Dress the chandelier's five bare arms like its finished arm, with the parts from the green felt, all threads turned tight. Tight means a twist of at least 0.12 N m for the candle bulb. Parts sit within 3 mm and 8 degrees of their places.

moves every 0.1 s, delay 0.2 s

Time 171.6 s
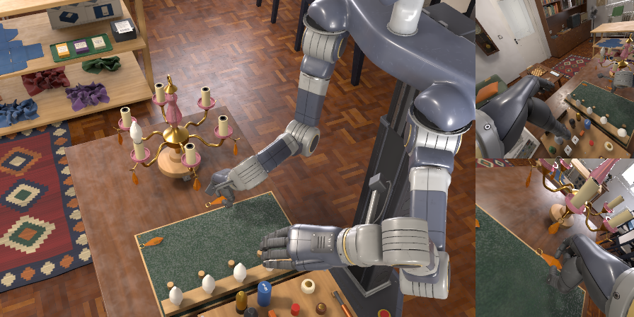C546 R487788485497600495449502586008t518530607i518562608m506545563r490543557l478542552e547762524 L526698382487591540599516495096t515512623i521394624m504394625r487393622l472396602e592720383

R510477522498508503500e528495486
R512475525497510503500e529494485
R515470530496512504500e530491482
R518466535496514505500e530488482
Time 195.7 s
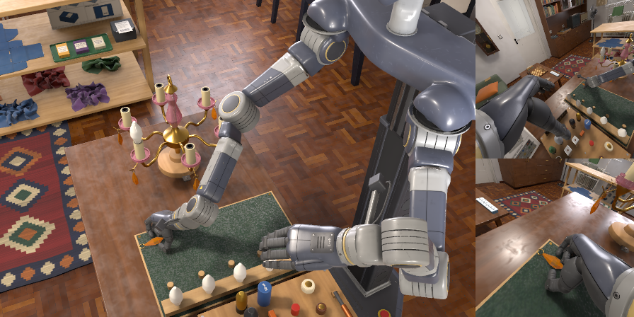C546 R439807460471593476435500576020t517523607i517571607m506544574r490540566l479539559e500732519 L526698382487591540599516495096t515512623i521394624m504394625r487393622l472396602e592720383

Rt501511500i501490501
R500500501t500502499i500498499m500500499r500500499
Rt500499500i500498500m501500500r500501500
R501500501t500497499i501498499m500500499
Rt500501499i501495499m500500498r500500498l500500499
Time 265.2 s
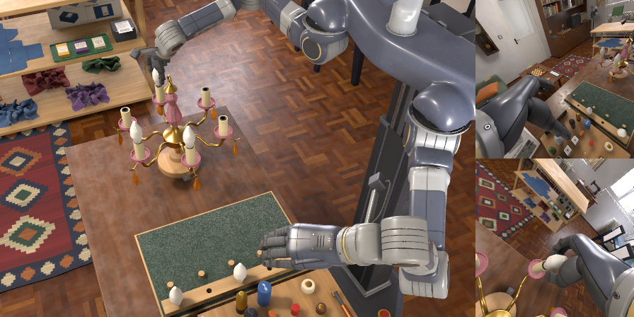C546 R434745576501600502441499581035t515522624i524572625m506572626r491541557l478541551e511685603 L526698383487591540599516494096t515512623i521394624m504394625r487393622l472396602e592720383

R501499500499455500500r500500504l500500502
R500499500499460500500r500500504l500500502e521510509
R500499501499462500500
R500499501499462500500l500500502
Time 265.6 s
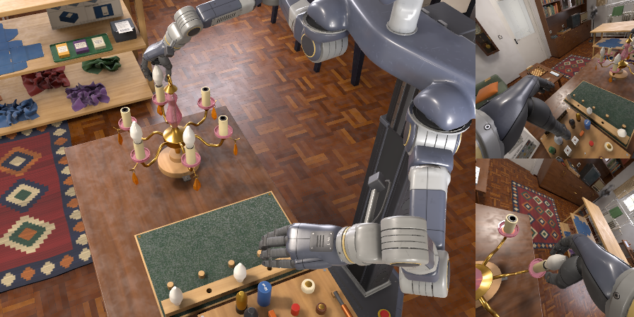C546 R435745576501600502402501517037t515521624i524573625m506573626r490540564l478539556e526687613 L526698383487591540599516495096t515512623i521394624m504394625r487393622l472396602e592720383

R501499501499463500500
R501499501499461499500
R501499500500458499500l501500501e480526489
R501500500500456500500t500505500i499495500m500494499
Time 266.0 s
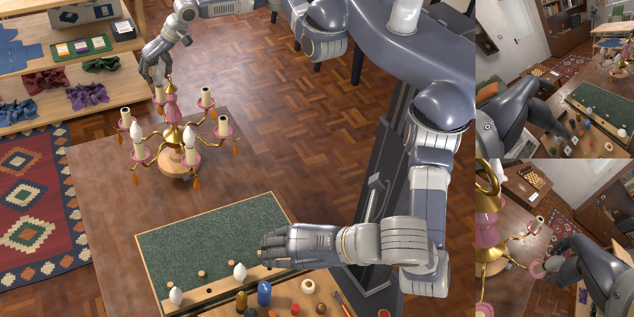C546 R434745576501600502408501460037t515521624i524573625m506573626r490540566l478539559e530695615 L526698383487591540599516495096t515512623i521394624m504394625r487393622l472396602e592720383

R501500500500452499500
R501499500500451499500t500505500i500495500m500494500
R501499499500462500500t500501500i500496500m500501500
R501499500500477500500t500506499i500498500m500498499
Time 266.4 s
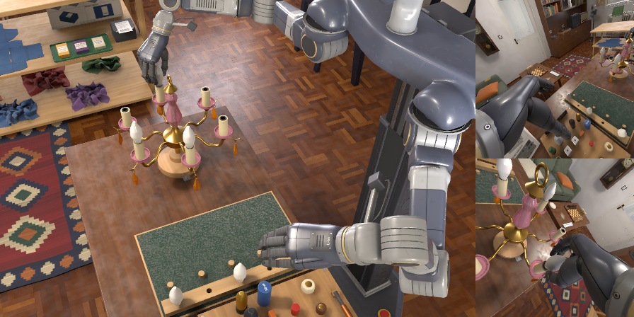C546 R434745576501600502454502411030t515524624i523569625m506569625r490540566l479539559e518702608 L526698383487591540599516495096t515512623i521394624m504394625r487393622l472396602e592720383

R502498500500489500500t500515496i499495498m500494497r500500497l500500498
Rt501523493i499491497m500490496
Rt501523493i499491497r500500497l501500497
Ri499490497m500489496r500500497
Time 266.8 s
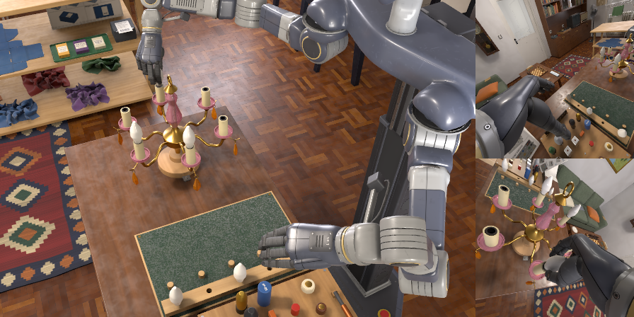C546 R434745576501600501492501400027t516525624i523567625m506567625r490540565l479539559e508701601 L526698383487591540599516494096t515512623i521394624m504394625r487393622l472396602e592720383

R501497499501500500500r500500497l501500498
Rt501522493r500500497l500500498
R501498499500505500500r500500497l500500498e503497503
R501498499500513501500
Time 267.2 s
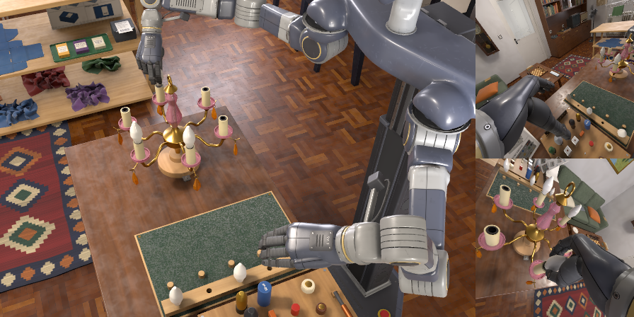C546 R434745576501600501493501400025t516526624i524566625m507567624r490540561l479539556e508701601 L526698383487591540599516495096t515512623i521394624m504394625r487393622l472396602e592720383

R502498500501527501500m499490497r500501498l500501498
R502498500501543501500e538506524
R501498500500550501500
R501498500500548502500r499501498l500501499e532495517
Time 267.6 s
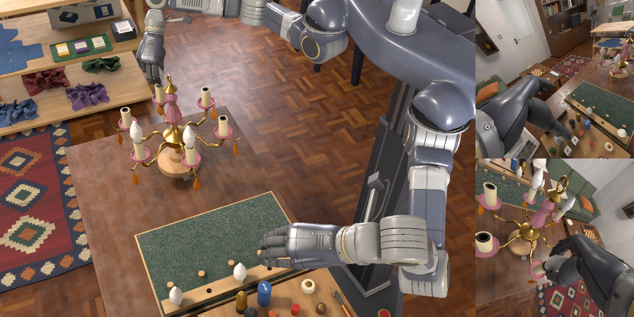C546 R434745576501600502471502404025t516526624i524566624m507567625r490540558l479540553e514702605 L526698383487591540599516494096t515512623i521394624m504394625r487393622l472396602e592720383

R501498500500545502500
R501498500500542501500
R501498500500541501500t502522493m500489496r500502499l500501499
R501498500500540501500
